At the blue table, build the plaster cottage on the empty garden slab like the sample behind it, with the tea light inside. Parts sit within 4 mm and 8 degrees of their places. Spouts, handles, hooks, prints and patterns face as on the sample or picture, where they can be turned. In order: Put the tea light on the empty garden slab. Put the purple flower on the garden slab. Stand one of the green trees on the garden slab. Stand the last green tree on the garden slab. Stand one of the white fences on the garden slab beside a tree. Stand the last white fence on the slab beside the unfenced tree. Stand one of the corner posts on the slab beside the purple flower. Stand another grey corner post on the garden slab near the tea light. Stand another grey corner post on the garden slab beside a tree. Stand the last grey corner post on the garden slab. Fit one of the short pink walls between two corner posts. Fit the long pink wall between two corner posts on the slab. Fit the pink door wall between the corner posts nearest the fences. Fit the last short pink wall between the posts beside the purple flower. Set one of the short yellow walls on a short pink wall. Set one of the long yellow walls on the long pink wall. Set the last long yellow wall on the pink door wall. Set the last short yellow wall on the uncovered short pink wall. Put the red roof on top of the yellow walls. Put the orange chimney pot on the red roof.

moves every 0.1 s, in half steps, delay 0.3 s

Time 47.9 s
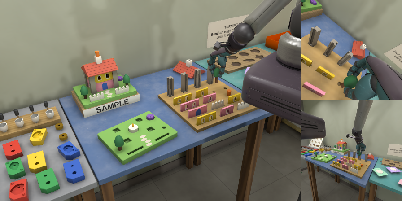C532 R566641528500600500454500589026t516525624i524566626m506567626r490541559l478541554e636520490

R403500401l500501499e421536540
R403500401e407540539
R403500401e399542537
R403500403e389546531
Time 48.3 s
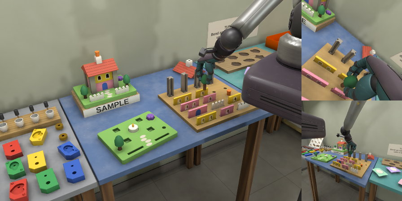C532 R550640512500600500454500589026t515525625i524565626m506567626r490542558l479541553e627524495

R403500401e385548527
R405500403e380550519
R407504405e376552511
R409508407e374550504
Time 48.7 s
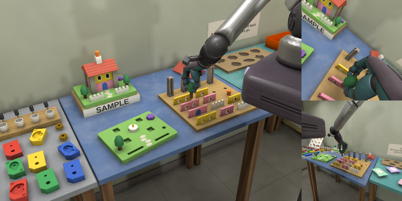C532 R535640498500600500454500589026t515525625i524565626m506567625r490542558l478542552e611530502

R414516412e374556494
R420524416e382560487
R432536430
R451546447
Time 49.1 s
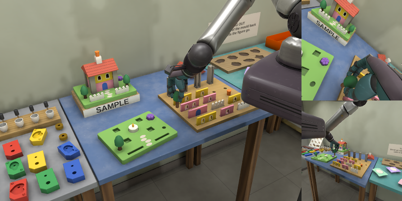C532 R517641481500600500454500589026t515525625i524565626m506567625r490542558l478542552e591538505

R469548467
R486540482
R496526492
hold
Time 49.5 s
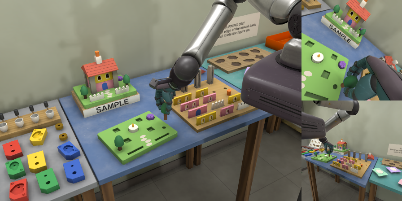C532 R506648470500600500454500589026t515525625i524565626m506567625r490542558l478542552e573548502

hold
R502500500
Rt502508498i499496499m500496499
hold
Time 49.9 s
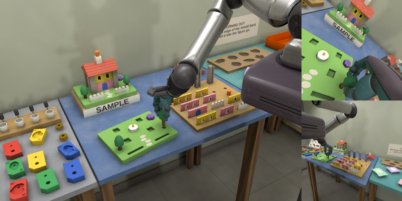C532 R505652468500600500454500589026t515525625i524565626m506567625r490542558l478542552e569552501

hold
hold
hold
R504498502
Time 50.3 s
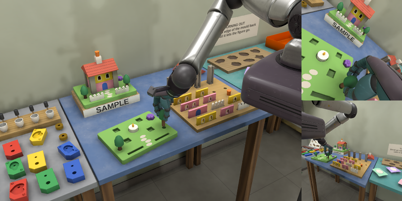C532 R505652468500600500454500589026t516525625i524565626m506567626r490542558l478542552e569553501

hold
Rt499508499
hold
hold
R502502496506500500500
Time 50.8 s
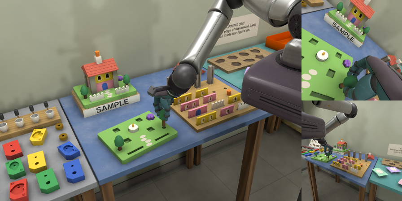C532 R505652469500600500454500589026t516525624i524565626m506567626r490542558l478542552e569552501

R502506496510500500500
R502508494
R502510498
R504508498
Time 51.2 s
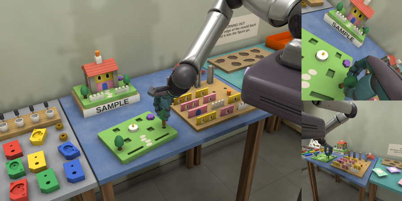C532 R505652469500600501454499589026t515525625i524565625m506567626r490542558l478542552e569552501

R504508500
R502510500
R502512500e500518498
R502512500
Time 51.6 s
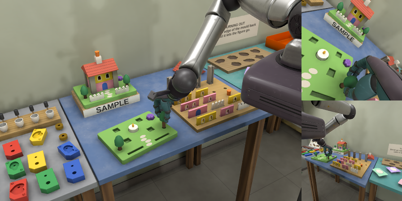C532 R505654468500600504454496589026t515525625i524565625m506567626r490542558l478542552e566554500

R502512500t501509498
R502512500
R502512500
hold
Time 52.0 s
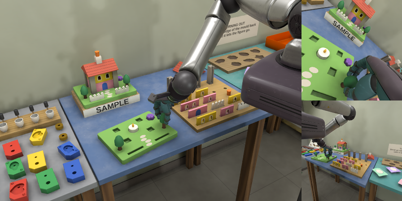C532 R505656468500600504454496589026t515525625i524565625m506567626r490542558l478542552e566556500

hold
hold
Rt501506499i499497499m500497499
Rt500502500i500499500m500499500
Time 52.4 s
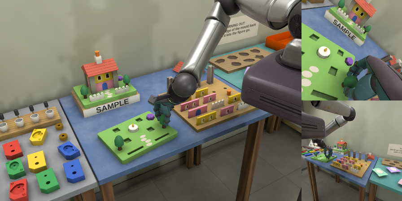C532 R505658469500600504454496589026t515525625i524565625m506567626r490542558l478542552e566557500

Rt500499500i500501500m500501500
Rt500497500i500503500m500503500
Rt500495500i500505500m500505500
Rt500494500i500508500m500507500r500498503l500499501
Rt500497500i500506500m500505500r500497504l501497503
Ri500503500l500499503
